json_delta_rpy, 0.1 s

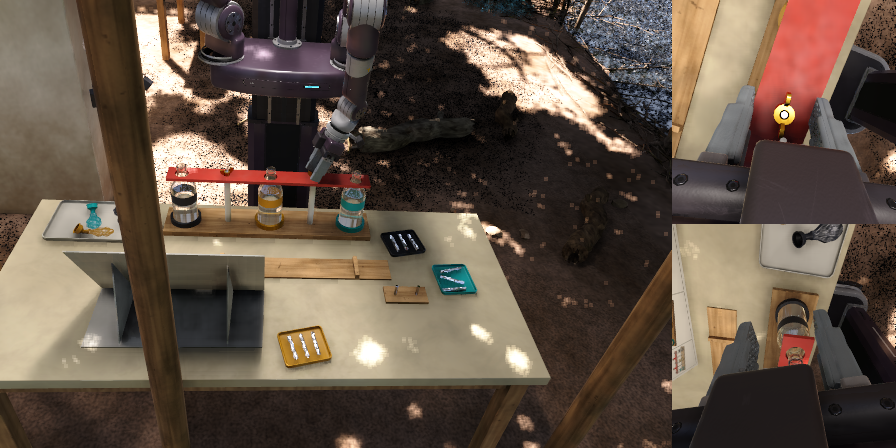R 324 -432 336, 0 0 -100, -94 -33 0, 50. L 280 85 209, 9 -40 -91, -98 -18 -2, 50. Base. Camera 1591 -37 1071, -77 12 -62, 8 99 10

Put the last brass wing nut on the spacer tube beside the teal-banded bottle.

{"right": {"position": {"x": -0.3, "y": -0.7, "z": -0.2}}, "left": {"position": {"x": 0.6, "y": 0.6, "z": 0.3}, "rotation": {"roll": 4.1, "pitch": 0.1, "yaw": 0.5}}}
